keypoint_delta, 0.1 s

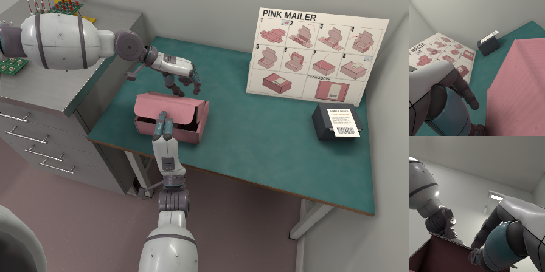R -117 609 492, -4 -3 100, 0 -100 -3, 0, tips 22 51 153, 26 69 155, 9 55 79. L -58 656 651, 25 97 2, -97 25 -7, 16, tips 19 -33 153, 23 -85 154, 9 -54 93. Base. Camera 740, 0 82 58, 100 0 0

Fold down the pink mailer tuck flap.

R503505510501507500501507501t503529487i503472487m500500500 L500502499494501498504498499t510506501i500500500m500500500 B500500500
